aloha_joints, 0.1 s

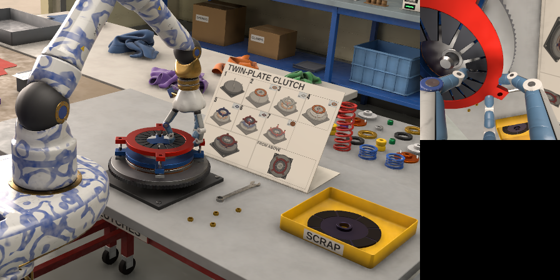R joints -15 38 -15 98 7 43 41, 554 15 125, 3 -7 -100, 73 -68 8, 51, tips 0 -49 146, 22 12 144, -24 12 144. Torso joints 594. Base. Camera -734 -1134 822, 71 60 -37, 66 -75 6
[-0.262, 0.665, -0.262, 1.714, 0.123, 0.753, 0.715, 0.36, 0.000, -0.049, 0.146, 0.022, 0.012, 0.144, -0.024, 0.012, 0.144, 0.594, 0.000, 0.000, 0.000]

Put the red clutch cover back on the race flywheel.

[-0.248, 0.675, -0.252, 1.705, 0.134, 0.762, 0.704, 0.25, 0.000, -0.014, 0.135, 0.007, -0.011, 0.132, -0.011, -0.009, 0.134, 0.594, 0.000, 0.000, 0.000]
